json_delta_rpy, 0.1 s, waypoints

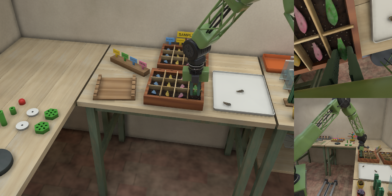R 831 133 58, -4 -6 -100, -58 -81 7, 19. Base. Camera -31 787 831, 72 -35 -60, -43 -90 1

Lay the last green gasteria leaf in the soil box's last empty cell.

{"arm": {"position": {"x": 0.3, "y": 0.7, "z": -9.5}, "rotation": {"roll": 0.2, "pitch": 0.3, "yaw": 0.7}, "grip": 0.18}, "base": {"forward": 0.3, "left": 0.5, "turn_left": 0.0}}
